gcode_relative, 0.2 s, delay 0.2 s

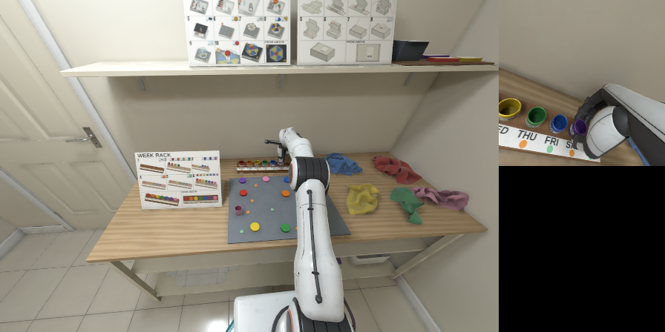R 898 -142 60, 0 0 -100, 95 -32 0, 29, tips 21 40 176, 33 90 178, 9 90 178, -14 61 79, -31 60 72. Base. Camera 28 148 736, 77 -7 -63, -9 -100 0

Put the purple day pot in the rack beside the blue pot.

G91 G1 X0.1 Y0.0 Z-3.5 A0.0 B0.0 C0.0 S14.4
M100 (thumb) 1.0 2.1 0.1
M100 (ring) 0.0 -0.3 1.3
M100 (little) 0.1 -0.3 1.2
